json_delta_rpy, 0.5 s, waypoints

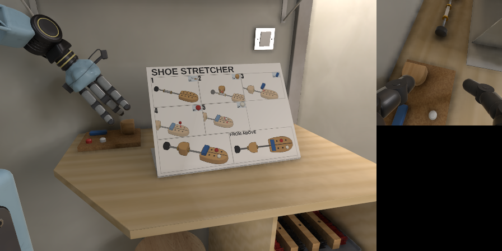R 835 36 137, 26 -57 -78, -92 -39 -2, 75, tips 0 -51 176, 30 122 159, 0 48 178, -30 122 159. Base. Camera 68 -206 318, 95 1 -31, 0 -100 -1

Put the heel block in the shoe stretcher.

{"arm": {"position": {"x": 64.2, "y": -7.9, "z": -43.1}, "rotation": {"roll": -0.8, "pitch": 0.1, "yaw": -0.8}, "thumb": {"thumb_x": 0.0, "thumb_y": -1.0, "thumb_z": 0.1}, "index": {"index_x": 0.0, "index_y": 3.6, "index_z": -3.5}, "middle": {"middle_x": 0.0, "middle_y": -0.1, "middle_z": -0.1}, "ring": {"ring_x": 0.0, "ring_y": 3.6, "ring_z": -3.5}}, "base": {"forward": -0.1, "left": 0.0, "turn_left": 0.0}}
